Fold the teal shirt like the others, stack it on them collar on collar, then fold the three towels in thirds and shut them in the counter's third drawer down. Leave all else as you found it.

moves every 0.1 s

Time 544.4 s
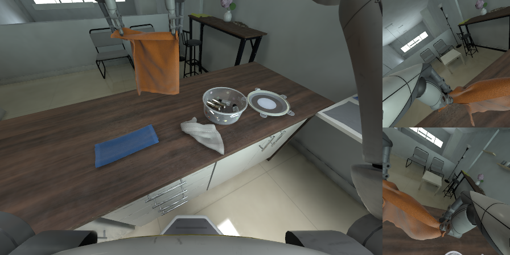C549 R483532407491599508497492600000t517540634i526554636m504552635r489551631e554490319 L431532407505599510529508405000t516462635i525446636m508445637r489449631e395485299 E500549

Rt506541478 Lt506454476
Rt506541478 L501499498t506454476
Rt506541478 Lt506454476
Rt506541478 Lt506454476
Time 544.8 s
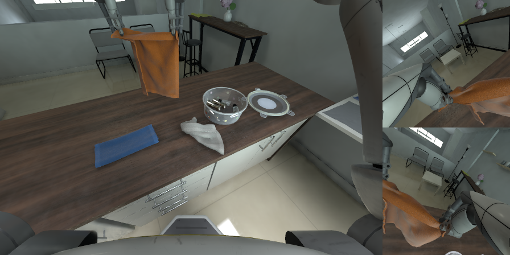C549 R483532407491599508497492600000t517540634i526554636m504552635r489551631e554490319 L431532406506599510529508405000t516462635i525446636m508445637r489449631e395485299 E500549

Rt506541478 Lt506454476
R502499499t506541478 Lt506454476
Rt506541478 Lt506454476
Rt506541478 Lt506454476
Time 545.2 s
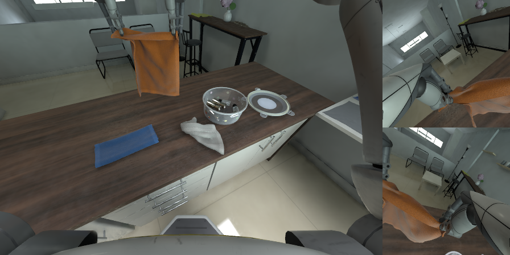C549 R483532407491599508497492600000t517540634i526554636m504552635r489551631e554490319 L431532406506599510529508405000t516462635i525446636m508445637r489449631e395485299 E500549

Rt506541478 Lt506454476
Rt506541478 Lt506454476
Rt506541478 Lt506454476 B499502502
Rt506541478 Lt506454476 B497510511
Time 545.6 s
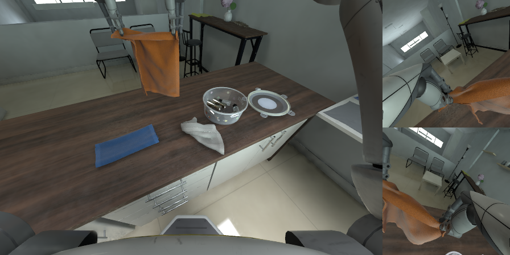C549 R483532407491599508497492600000t517540634i526554636m504552635r489551631e554490319 L431532406505599510529508405000t516462635i525446636m508445637r489449631e395485299 E500549

Rt506541478 Lt506454476 B493522524
Rt506541478 Lt506454476 B489534537
Rt506541478 Lt506454476 B486544548
Rt506541478 Lt506454476 B483552557
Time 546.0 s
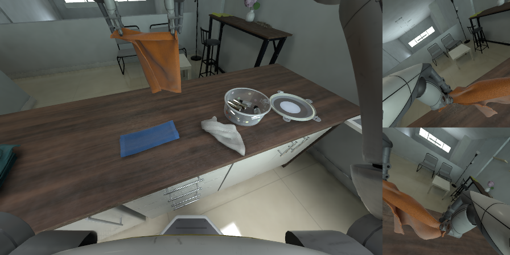C549 R482532406491599508497492600000t517540634i525554636m504552635r489551631e558490318 L430532406505599510530508405000t516462635i525446636m508445637r489449631e398485301 E500549

Rt506541478 Lt506454476 B480557562
Rt506541478 Lt506454476 B479559565
Rt506541478 Lt506454476 B479559565
Rt506541478 Lt506454476 B481556562
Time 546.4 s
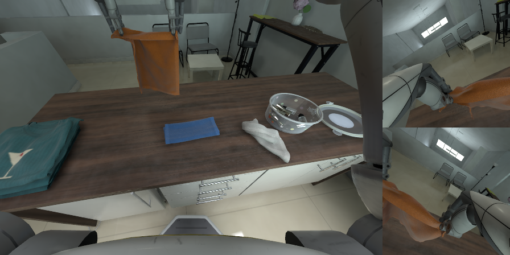C549 R483532406491599508497492600000t517540634i525555636m504552635r489551631e560490318 L431532406506599510529508405000t516462635i525446636m508445637r489449631e400485302 E500549

Rt506541478 Lt506454476 B483550555
R505499500500500500500t506541478 Lt506454476 B486542546
R506500500t506541478 Lt506454476 B490531535
Rt506541478 Lt506454476 B494520523
